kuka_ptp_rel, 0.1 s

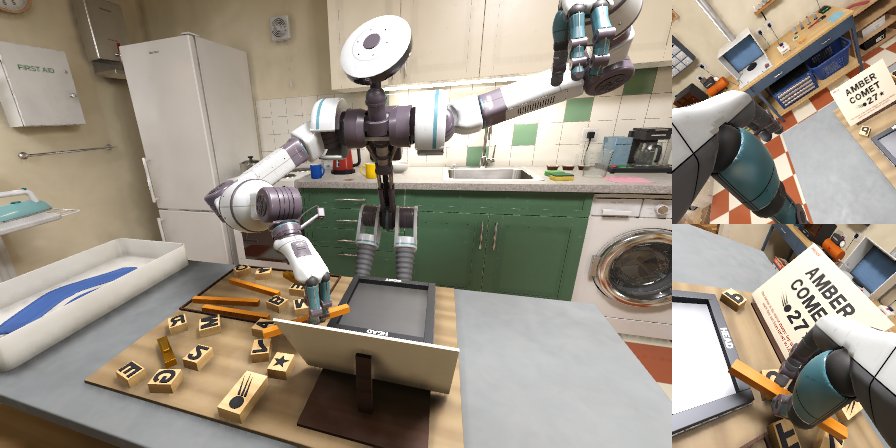R joints 83 35 -62 101 55 -63 15, 762 -10 898, 3 4 -100, 73 69 5, 10, tips 22 43 153, 29 73 154, 6 73 155. L joints 41 105 18 117 101 -80 32, 535 450 1347, 0 0 -100, -100 0 0, 119, tips 21 14 152, 30 -130 154, 6 -130 154. Torso joints 449. Base. Camera 1287 231 1288, -90 -31 -32, -31 95 -5

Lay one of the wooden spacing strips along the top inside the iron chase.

R: PTP_REL {A1 -0.58, A2 -1.77, A3 -0.30, A4 1.60, A5 -4.86, A6 -3.17, A7 6.68}
R: GRIP(0.0)
